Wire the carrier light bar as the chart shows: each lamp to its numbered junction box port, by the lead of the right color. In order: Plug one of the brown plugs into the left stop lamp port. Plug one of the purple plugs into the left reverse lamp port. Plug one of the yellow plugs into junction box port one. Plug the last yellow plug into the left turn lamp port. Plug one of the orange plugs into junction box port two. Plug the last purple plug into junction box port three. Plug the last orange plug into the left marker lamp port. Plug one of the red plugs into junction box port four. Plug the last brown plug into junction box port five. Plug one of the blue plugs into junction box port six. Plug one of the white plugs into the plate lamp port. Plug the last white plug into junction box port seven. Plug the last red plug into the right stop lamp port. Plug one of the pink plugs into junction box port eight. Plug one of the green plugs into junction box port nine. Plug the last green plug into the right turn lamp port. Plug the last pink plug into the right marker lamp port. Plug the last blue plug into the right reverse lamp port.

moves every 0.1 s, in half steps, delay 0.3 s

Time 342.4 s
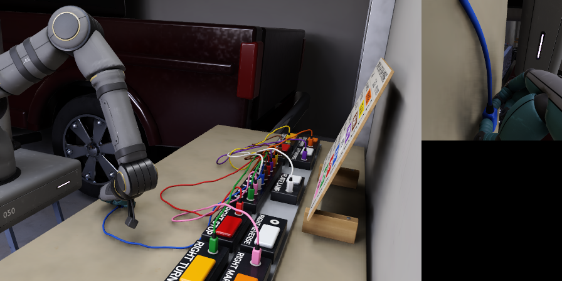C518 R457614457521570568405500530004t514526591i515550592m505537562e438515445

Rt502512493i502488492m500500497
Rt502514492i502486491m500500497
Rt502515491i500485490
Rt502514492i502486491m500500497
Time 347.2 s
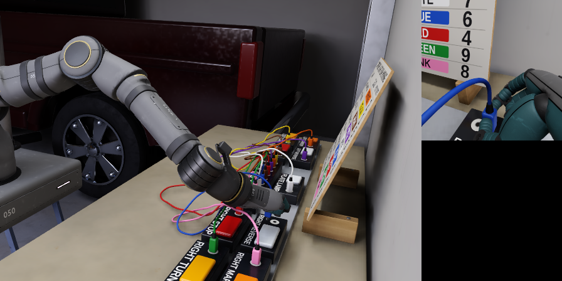C518 R540597425524570567594500466004t515527591i515549592m505538552e445528437

hold
R506498506
R518498518499500499500
R525502526499500496500e507518516
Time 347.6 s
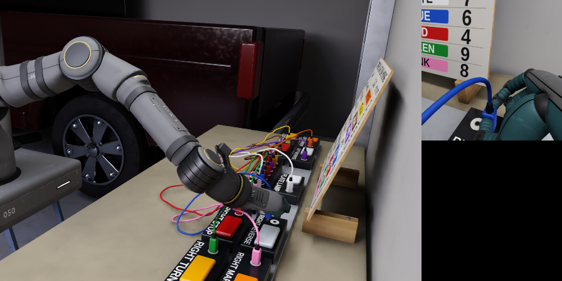C518 R540597425524570567594500466004t515527590i516549592m505538552e445529437

R528508526497500494500
R521512518497500494500
R513510513
R504508504
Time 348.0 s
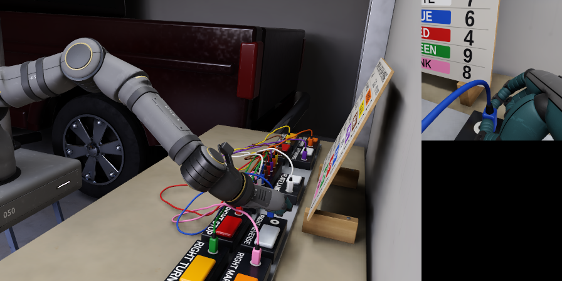C518 R542597427525570567594499466004t514527590i516549592m505538552e446530438

R501508501
R500510500
R499510499
hold
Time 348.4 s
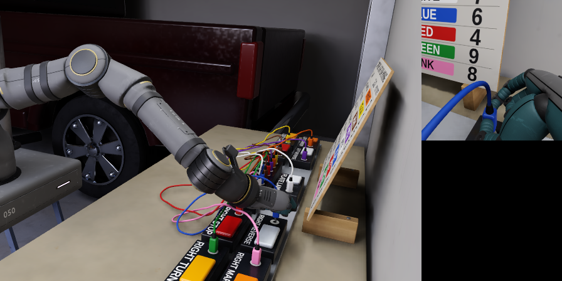C518 R545599429526571566594496466004t514527590i516549592m505538552e447532440

hold
R500504497t502511495i501490494
Rt503513494i502488493
R501506499t503515493i503487492
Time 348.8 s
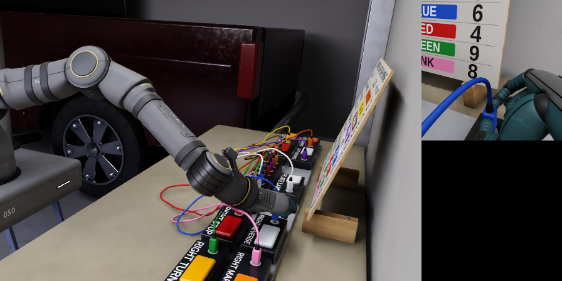C518 R545600430526571566594496466004t514527590i516549592m505538552e447533439

R500508500t502517492i503485491
R499510499t502518490i504484490
R497512500t502519489i504483489
R499514499500500500500
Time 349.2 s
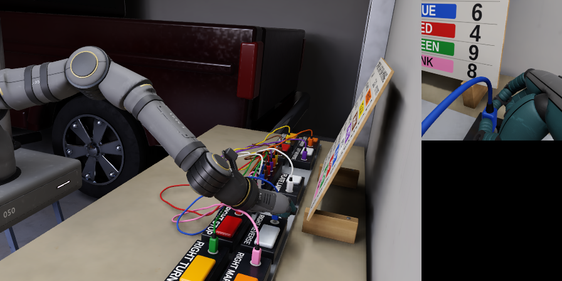C518 R545600429527571566594496466004t515527590i515549591m505538552e447533439

R499516499
R499520499
R499522501
R499524501
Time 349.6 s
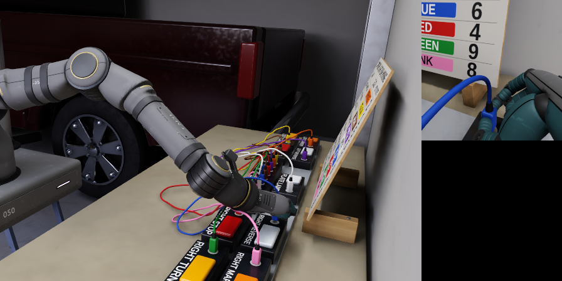C518 R545601429527571566594496466004t516527590i515549591m505538552e447534439

R499524501
R499524499
R499524499
R499524499
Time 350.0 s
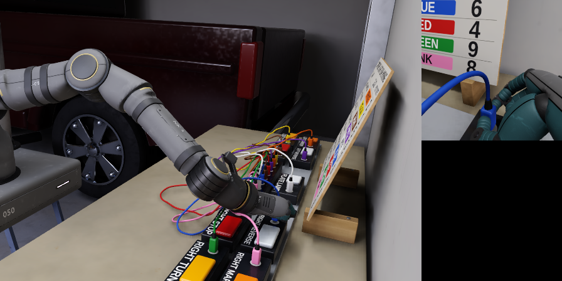C518 R545602429527570566594495466004t518527590i515549591m505538552e448535439

Rt498518490
hold
hold
R500506500t498510496i502490495
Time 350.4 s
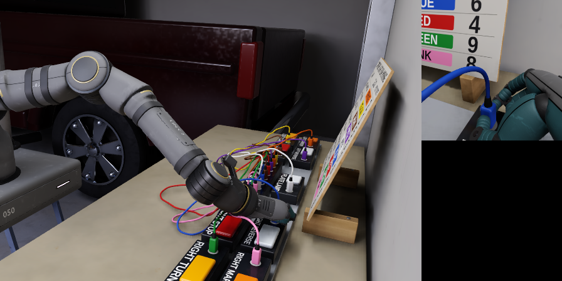C518 R545604429527570566594495466004t519527590i515549591m505538552e448536439

R500498500t500501500i500499500
R500494500t500499500i500501500
Rt500498500i500502500
R500494500t500497500i500503500
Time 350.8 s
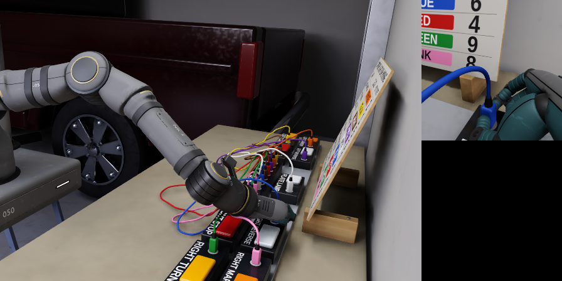C518 R545604429527570566594495466004t519527590i515549592m505538552e448536438

R499492499t500497500i500503500
R494482489t498495500i499506500m500499504
R489466474t497498500m500498506
R483438455t497500500i499503500m500498506
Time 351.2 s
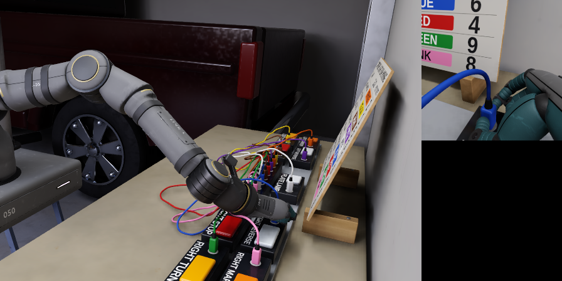C518 R545603429527571565594496466007t519525590i515551592m505538552e448535439

R479408442t498501500m500500505
R476386439m500501504
R478372446t499500500m500501504
R478364457
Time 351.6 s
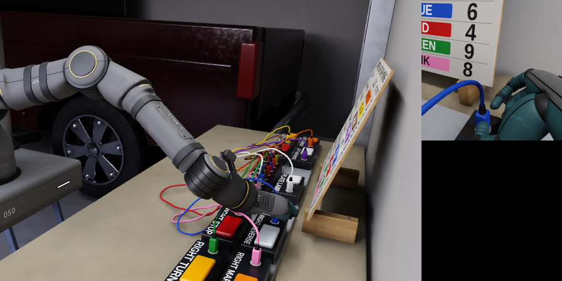C518 R544599426527571566594496466012t516521590i514556592m505536557e447532438

R470364470
R445382481
R414406490e438414525
R384440497
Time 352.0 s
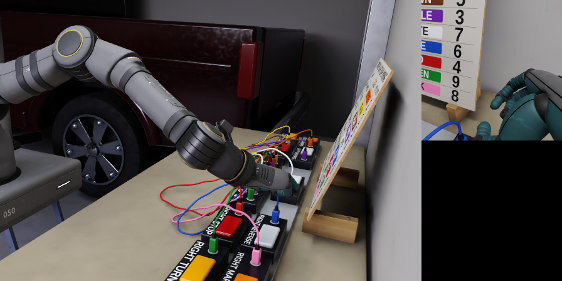C518 R540581418527571565594496466012t515522590i514556592m505537562e443523436

R367468499
R359490502
R354504504
R353510505
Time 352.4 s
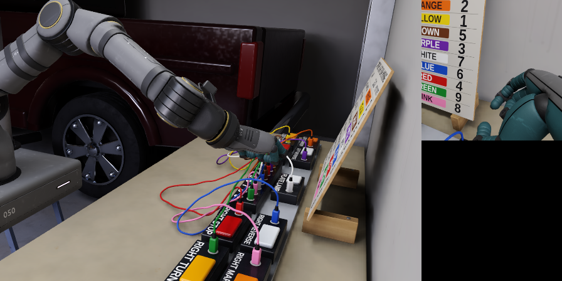C518 R530565416527571565594496466012t515522590i514556592m505537562e434510439

R351516504
R353518502
R353520502
R353520502
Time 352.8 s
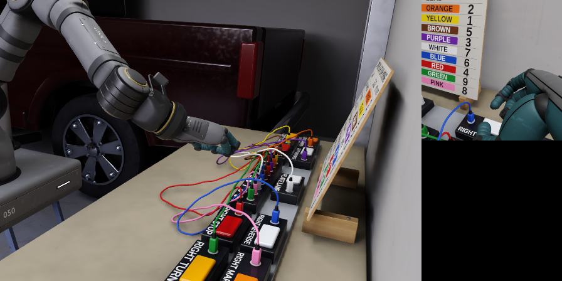C518 R508563416528570565594495465012t515522590i514556592m505537562e419497441

R356522502
R371520504
R395518502
R432512503
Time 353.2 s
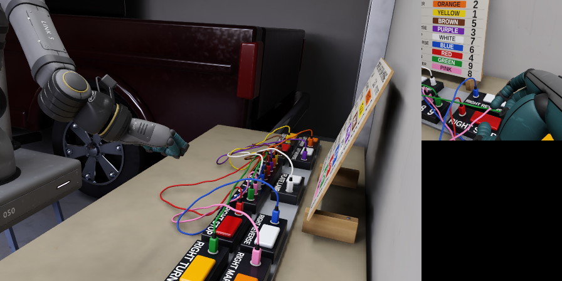C518 R485566417528570565594495465012t515522590i514556592m505537562e402490437

R463508500
R486504500
hold
hold
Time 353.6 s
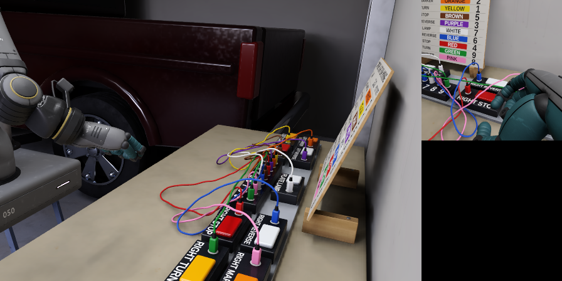C518 R467569418528570566594496465012t515522590i514556592m505537562e385488433

hold
hold
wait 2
R501502499
hold
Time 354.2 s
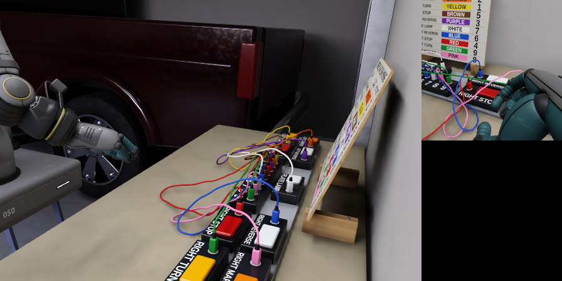C518 R465569418527570566594496466012t515522590i514556592m505537562e384488433

hold
R501500499
hold
hold
hold
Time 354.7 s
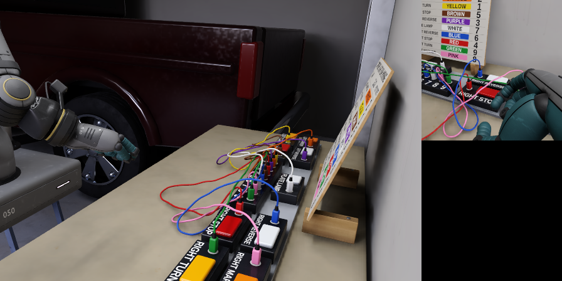C518 R465569418527571566594496466012t515522590i514556592m505537562e384488433

hold
hold
hold
hold
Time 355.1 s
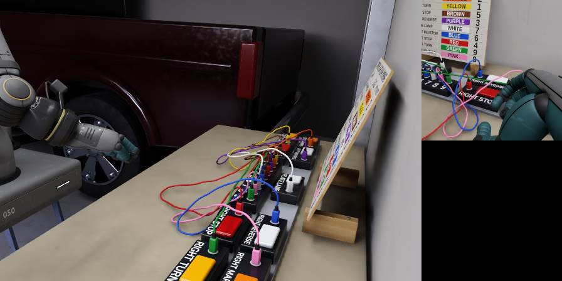C518 R466569418527571566594496466012t515522590i514556592m505537562e384488433

hold
hold
